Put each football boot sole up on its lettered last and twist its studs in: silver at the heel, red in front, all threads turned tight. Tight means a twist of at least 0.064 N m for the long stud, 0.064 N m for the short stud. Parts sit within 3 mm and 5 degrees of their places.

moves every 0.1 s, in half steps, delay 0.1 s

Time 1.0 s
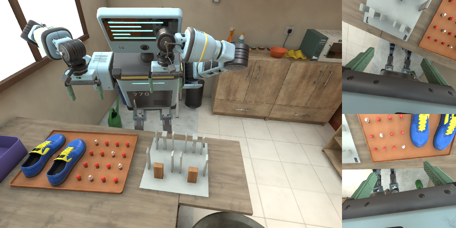C538 R408618424500600500400500493110e347563471 L493608426500600500400500494110e567574439

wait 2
R497500500
R494498498498502499500
R488496496498504499500
R482494497498506499500e492504514
R478494496497508498500e490504520
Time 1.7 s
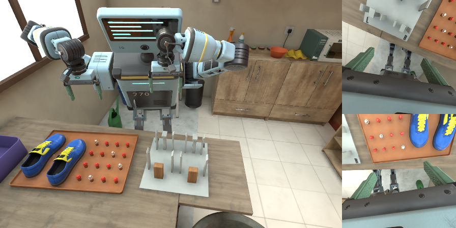C538 R406617423501600499400501495110e345564472 L493608426500600500400500494110e567574439

R475494496496510495500e486508522
R471494496496510495500e484512525
R466492495496510495500e484514525
R464492495496512495500e481516528
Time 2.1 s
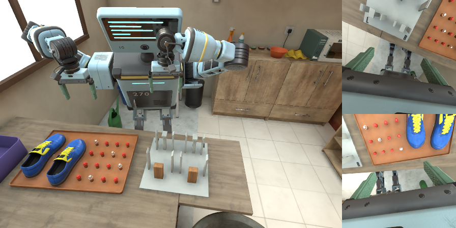C538 R399615422505600496400505503110e342567478 L493608426500600500400500494110e567574439

R461494496496514495500e479520529
R458496499496514492500e477524530
R456496499496514492500e476528532
R454498498494514491500e475532531
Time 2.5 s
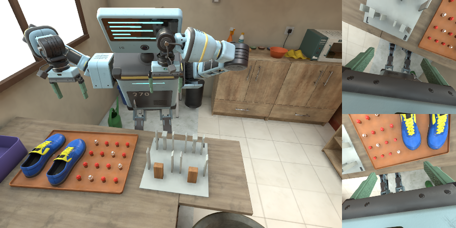C538 R392614421510599492401511512110e337572485 L493608426500600500400500494110e567574439

R456502499496512489500e476536529
R456506499497512488500e475540526
R458510499498512486500e475544524
R458512499500512487500e477546520
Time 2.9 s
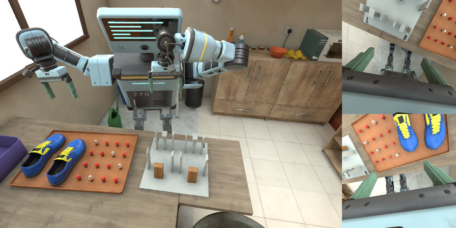C538 R381615421520597487405522522110e331582491 L493608426500600500400500494110e567574439

R461516499500510487500e478548516
R468520496498508486500e479552512
R474522495499506484500e481554506
R478526493501504486500e483554500
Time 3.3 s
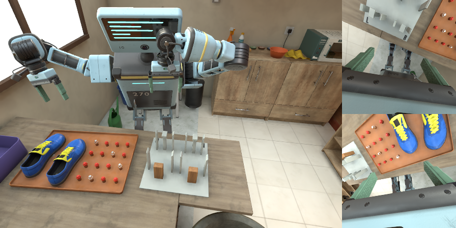C538 R373619420530594485410533528110e326594494 L493608426500600500400500494110e567574439

R484528491502500487500e484554491
R491530488502498487500e486554485
R496530485501498488500e488556479
R503528482503496490500e491550471
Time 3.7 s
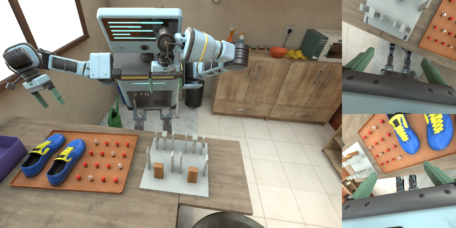C538 R371624418539591486413541528110e323606491 L493608426500600500400500494110e567574439

R510528480503492490500e495542466
R517528478503490492500e497540460
R521526476504490495500e499536454
R526522475502490497500e503530452
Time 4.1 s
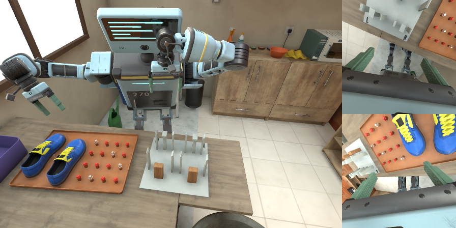C538 R373630413546588491415547524110e322615482 L493608426500600500400500494110e567574439

R529518474501488498500e506524452
R531516475502486501500e508514449 Le499496502
R531514475502486504500e510506450
R535508473501484508500e515498444 Le500498503
